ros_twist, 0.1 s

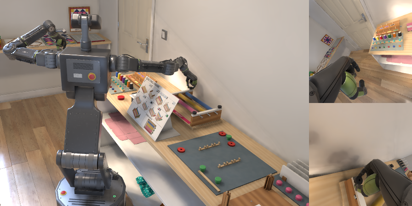R 428 -708 930, 0 0 -100, -25 -97 0, 12, tips 16 28 124, 15 64 125, 7 45 63, -10 43 56, -22 42 51. L 400 267 1168, 0 -1 -100, -96 27 0, 16, tips 17 -26 107, 17 -69 108, 6 -44 74, -10 -40 66, -22 -39 60. Base. Camera -1781 -431 1857, 90 0 -44, 3 -100 6

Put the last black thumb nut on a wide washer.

right_twist: {linear: {x: -0.010, y: 0.000, z: 0.000}, angular: {x: 0.00, y: 0.00, z: 0.00}}
right_gripper: {position: 0.000}
right_thumb: {thumb_x: 0.000, thumb_y: 0.000, thumb_z: 0.000}
right_index: {index_x: 0.000, index_y: 0.000, index_z: 0.000}
right_middle: {middle_x: 0.000, middle_y: 0.000, middle_z: 0.000}
right_ring: {ring_x: 0.000, ring_y: 0.000, ring_z: 0.000}
right_little: {little_x: 0.000, little_y: 0.000, little_z: 0.000}
left_twist: {linear: {x: 0.000, y: 0.000, z: 0.000}, angular: {x: 0.00, y: 0.00, z: 0.00}}
left_gripper: {position: 0.016}
left_thumb: {thumb_x: 0.000, thumb_y: 0.000, thumb_z: 0.000}
left_index: {index_x: 0.000, index_y: 0.000, index_z: 0.000}
left_middle: {middle_x: 0.000, middle_y: 0.000, middle_z: 0.000}
left_ring: {ring_x: 0.000, ring_y: 0.000, ring_z: 0.000}
left_little: {little_x: 0.000, little_y: 0.000, little_z: 0.000}
cmd_vel: {linear: {x: 0.000, y: 0.000}, angular: {z: 0.00}}
